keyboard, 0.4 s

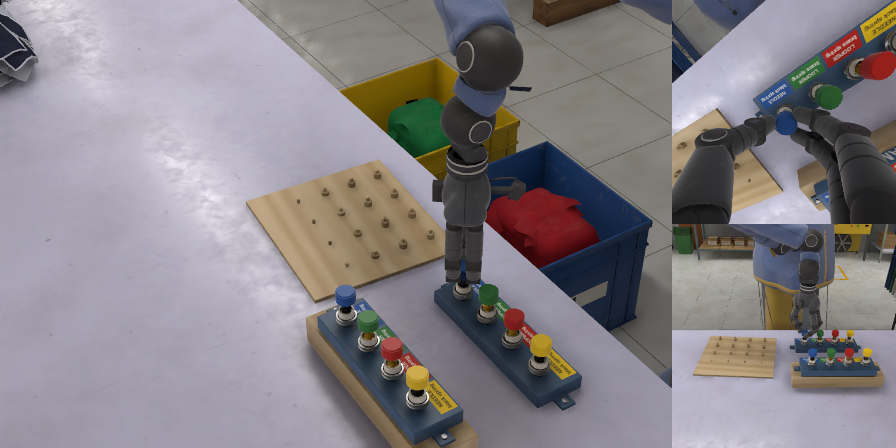R 149 1131 1313, 1 100 0, -14 0 -99, 18, tips 0 -21 176, 15 20 178, -15 19 177. Base. Camera 2124, -3 62 78, 100 4 0

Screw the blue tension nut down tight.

> d1 e31 x2 thumb 0 -12 5 index 0 10 3 middle 0 9 3
